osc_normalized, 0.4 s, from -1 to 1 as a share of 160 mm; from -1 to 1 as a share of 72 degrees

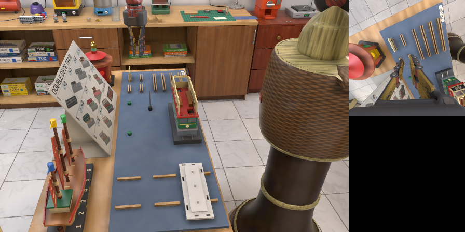R 737 -208 179, -2 0 -100, -100 8 2, 18. Base. Camera 362 1057 711, 13 -82 -56, -99 -17 1

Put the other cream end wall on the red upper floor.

[0.324, -0.262, -0.385, 0.001, -0.004, 0.224, 0.73, 0.000, 0.000, 0.000]
